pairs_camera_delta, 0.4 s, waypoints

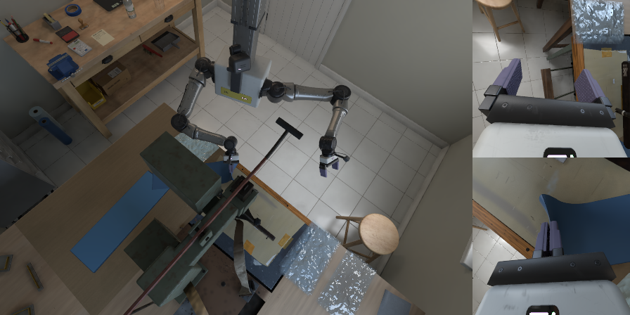R -31 76 1553, 1 93 36, -100 4 -7, 2. L 533 76 1434, 20 89 40, -80 39 -46, 94. Base. Camera 1527, 5 -41 -91

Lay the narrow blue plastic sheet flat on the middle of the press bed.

R: position x=+40 y=+41 z=-5 rotation rx=-0.6 ry=+2.6 rz=+6.5 grip=+3 | L: position x=+0 y=+0 z=+0
